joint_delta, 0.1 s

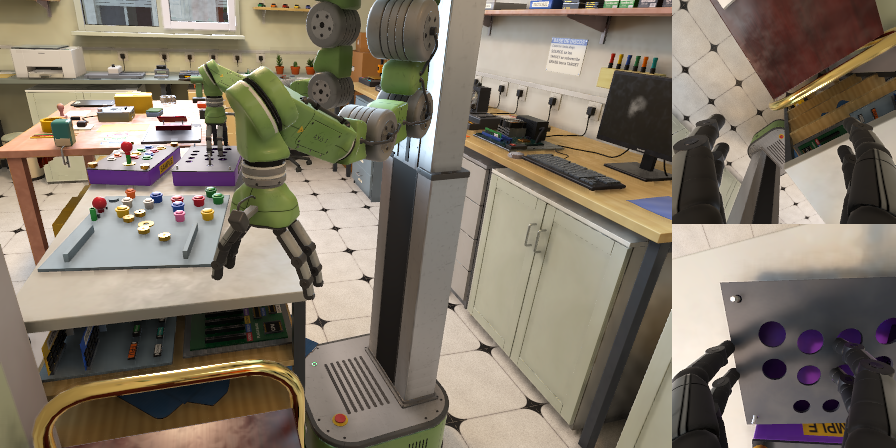R joints 53 1 65 38 133 130 6, 368 -580 61, 0 -1 -100, 27 96 -1, 108, tips 18 -62 148, 18 62 148, -18 62 148, -18 -62 148. L joints 38 -13 87 40 119 150 -138, 417 461 139, 0 0 -100, 79 -62 0, 126, tips 18 74 147, 18 -74 147, -18 -74 147, -18 74 147. Torso joints 744. Base. Camera 536 1050 494, -33 -85 -41, -94 34 3

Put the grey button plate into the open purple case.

R501502496499503499500485t500499500i500501500m500501500r500499500 B500500500
